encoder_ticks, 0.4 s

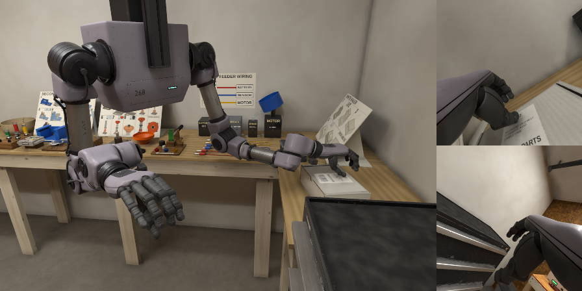R joints -14 2 137 0 -40 0, 475 -276 238, 72 -2 -70, 70 3 72, 73, tips 15 3 125, 24 90 126, 5 90 125, -15 91 121, -36 87 110. L joints 4 12 88 -50 -49 69, 550 462 99, 39 40 -83, -58 -59 -56, 28, tips 15 -26 124, 23 -70 126, 5 -69 125, -13 -70 122, -33 -71 109. Torso joints 633. Base. Camera 829 -497 535, -65 67 -35, 72 69 -2
1890,2070,3607,2046,1589,2048,73,15,3,125,24,90,126,5,90,125,-15,91,121,-36,87,110,2098,2187,3053,1484,1485,2828,28,15,-26,124,23,-70,126,5,-69,125,-13,-70,122,-33,-71,109,633,0,0,2048

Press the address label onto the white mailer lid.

1890,2071,3607,2046,1589,2048,72,15,2,124,25,90,126,5,91,125,-15,91,121,-37,90,108,2094,2186,3069,1491,1477,2817,32,15,-22,124,23,-70,125,5,-70,126,-13,-70,121,-33,-70,109,633,0,0,2048
